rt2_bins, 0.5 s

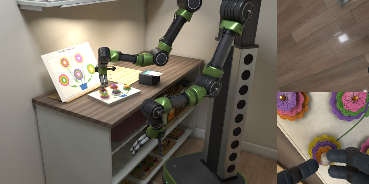R 608 -311 857, 0 0 -100, 2 100 0, 10, tips 0 -14 129, 12 13 131, -12 14 130. L 566 326 765, 32 -11 -94, -95 -7 -31, 126, tips 0 75 145, 12 -74 147, -12 -74 147. Base. Camera 1011 1373 1538, -33 -86 -39, -94 35 1

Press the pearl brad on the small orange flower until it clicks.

0 128 128 129 128 128 128 248 128 131 128 128 124 128 128 124 128 128 128 128 128 128 128 0 128 128 128 128 128 128 128 128 128 128 128 128
